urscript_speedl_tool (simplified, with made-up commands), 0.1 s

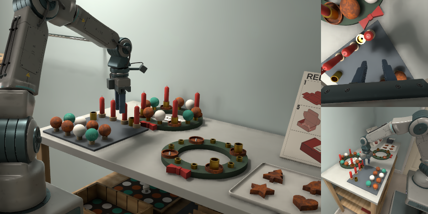R -134 400 1343, 2 100 0, 38 0 -92, 36. Base. Camera 491, 1 28 96, 100 -3 0

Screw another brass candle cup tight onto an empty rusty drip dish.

speedl(in_tool([-0.057, -0.158, 0.019, 0.00, 0.00, -0.70]), a=5)
rq_move(172)
set_base([0.000, 0.000, 0.00])
